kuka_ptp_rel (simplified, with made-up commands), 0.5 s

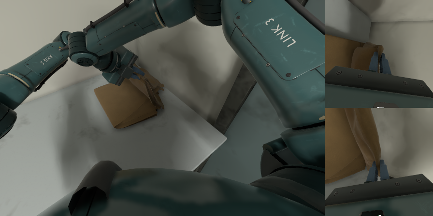R joints 113 -1 -124 78 89 -95 53, 538 -98 1011, 31 -64 -71, 18 -69 70, 9. L joints 80 4 -74 35 -76 38 -141, 739 -38 1008, 54 -67 -52, 14 -53 84, 8. Torso joints 395. Base. Head -20 49. Camera 103 -27 1320, 62 -23 -75, -34 -94 0

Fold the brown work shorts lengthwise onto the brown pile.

R: PTP_REL {A1 -0.93, A2 -1.67, A3 -0.09, A4 -0.43, A5 0.14, A6 1.18, A7 1.83}
R: GRIP(6.5)
L: PTP_REL {A1 -0.61, A2 1.77, A3 -0.05, A4 1.04, A5 0.28, A6 1.76, A7 -1.24}
L: GRIP(6.3)
